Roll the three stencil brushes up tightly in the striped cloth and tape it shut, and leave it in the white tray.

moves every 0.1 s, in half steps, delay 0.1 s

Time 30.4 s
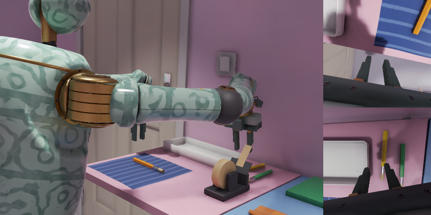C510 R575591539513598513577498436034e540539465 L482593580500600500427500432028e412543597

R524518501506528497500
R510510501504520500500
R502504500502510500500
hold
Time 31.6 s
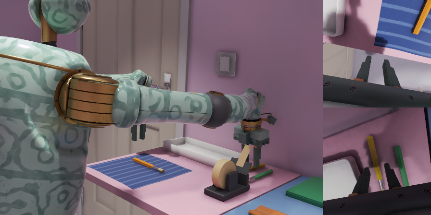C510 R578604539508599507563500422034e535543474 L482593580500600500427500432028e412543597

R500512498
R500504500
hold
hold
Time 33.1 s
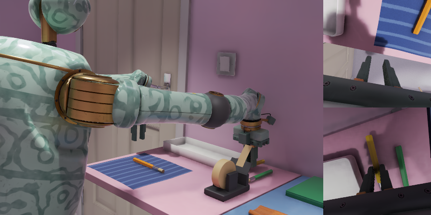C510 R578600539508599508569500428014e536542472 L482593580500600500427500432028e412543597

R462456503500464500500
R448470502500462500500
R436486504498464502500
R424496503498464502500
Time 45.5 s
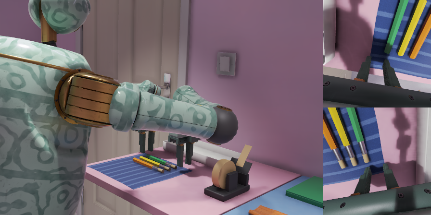C510 R522602534500600500574500568028e538551463 L491602570500600500426500433028e422548592

R498508502 L500508500
R496516502498500500500 L500516500
R496518502 L500518500500498500500
R498516500 L500514500
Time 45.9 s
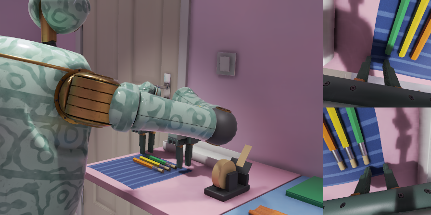C510 R522605535500600499574501568028e538552464 L491604570500600500426500432028e422550591

R500512498 L498512498
R500508498 L498510498
R500508500
hold
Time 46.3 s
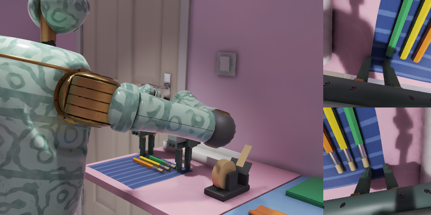C510 R522606535500600500574500567028e537553464 L491605570500600500427500432028e422551591

hold
R500508498500498500490 L498510498500500500490
R498508496500498502490 L496510497500500500490
R495508495498500502490 L496508497500500502494
R495506495 L494508497
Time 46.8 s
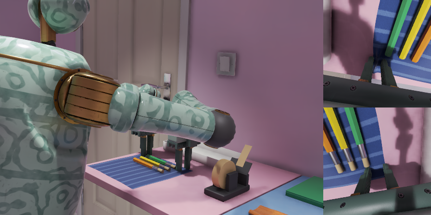C510 R522606535499600500573501568028e538553464 L491605569500600500427500432018e422551591

R493506493 L493506495498500500491
R493506493498500500490 L493506495
R495506493498500500491 L493506495500500502497
R495508493500500500495 L491506493
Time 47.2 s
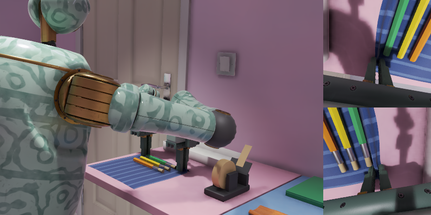C510 R520606534499600499573501568009e538553463 L490605569500600499427499432002e421551592

R495506495 L493508493
R495506495 L493508495
R496506497
hold
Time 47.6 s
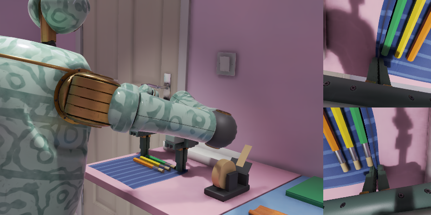C510 R520606533500600500573500568006e538553463 L489605568500600500427499432002e421551592

R498506496498500502490
hold
hold
hold
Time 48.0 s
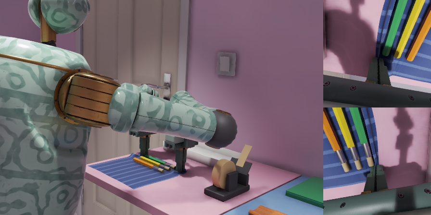C510 R519606533499600499574501568002e538553463 L489605568500600500427499432002e421551592

hold
hold
L496498498500500500510
L498490498500500500522
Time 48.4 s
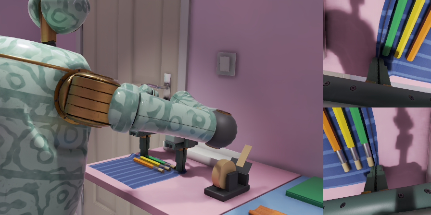C510 R519606533499600499574501568002e538553463 L489605567500600500427499432012e420550592

L502486502
L507486505498502502511
L507488507
L507492505
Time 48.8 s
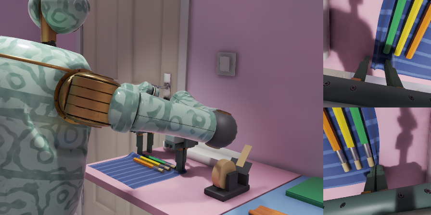C510 R519606533499600499574501568002e538553463 L490602568499600499426498432035e421549592

L504494503
hold
hold
hold
L497504494
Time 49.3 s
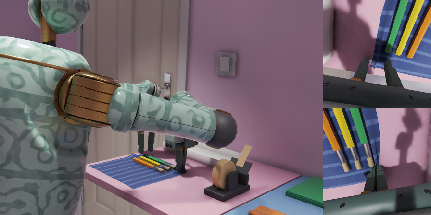C510 R519606533499600499574501568002e538553463 L490602569499600499426498433035e422548592

L492512485502498500500
L490518483
L495518491
L500514498
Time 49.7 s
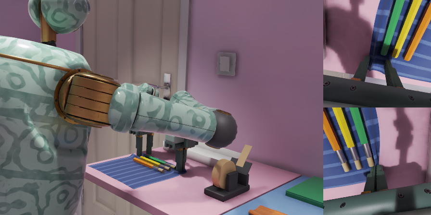C510 R519606533499600499574501568002e538553463 L489605566499600500427499432035e421550592

L500512500
L500512498
hold
R500506500
hold
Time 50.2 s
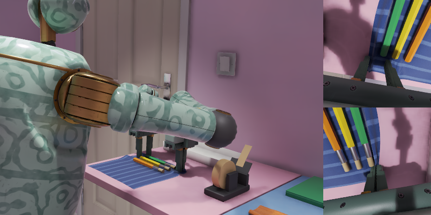C510 R519606533499600499574501568002e538553463 L489605566499600500427500432035e421550592

hold
L498510498498500500490
L498510496498500500490
L496508497500500502495
L493508495
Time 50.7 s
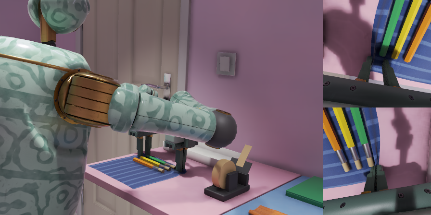C510 R519606533499600499574501568002e538553463 L489605566500600500427500432021e421550592

L493506495498500502493
L493506493
L493508495500500500495
L493506495
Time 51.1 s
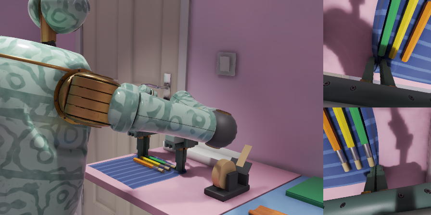C510 R519606533499600499574502568002e538553463 L488605565500600500427500432009e420550592

L491508495500500502497
L491508495
L493508495
L493506495
